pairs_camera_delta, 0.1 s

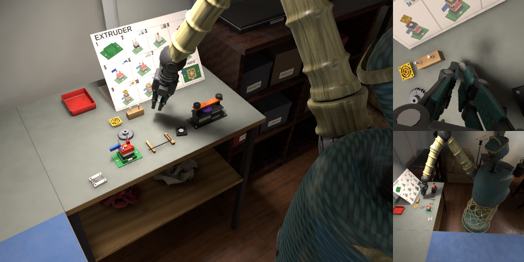R -141 -107 1293, -29 53 80, 95 28 16, 12. Base. Camera 895, 2 -73 -68

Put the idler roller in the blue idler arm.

position x=-19 y=+25 z=-43 rotation rx=+1.7 ry=-5.6 rz=-6.1 grip=-12 | base forward=+0 left=+0 turn_left=+0.0
